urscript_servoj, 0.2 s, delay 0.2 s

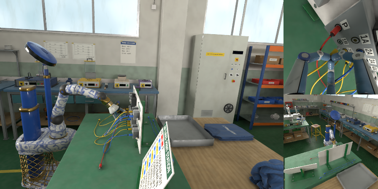R joints 45 22 26 81 4 38 40, 659 -228 98, 68 -8 -73, 27 -90 34, 5, tips 0 -10 133, 10 5 130, -8 6 133. Torso joints 298. Base. Camera 638 -1567 647, 12 96 -24, 99 -11 4
servoj([0.7837, 0.3888, 0.4577, 1.4071, 0.0650, 0.6602, 0.6968])
rq_move(247)
set_thumb([0.000, -0.010, 0.133])
set_index([0.010, 0.005, 0.130])
set_middle([-0.008, 0.006, 0.133])
set_torso([0.298])
set_base([0.000, 0.000, 0.0000])

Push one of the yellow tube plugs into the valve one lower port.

servoj([0.7991, 0.4010, 0.4771, 1.4245, 0.0832, 0.6185, 0.6535])
rq_move(255)
set_thumb([0.000, -0.007, 0.131])
set_index([0.010, 0.005, 0.131])
set_middle([-0.005, 0.003, 0.131])
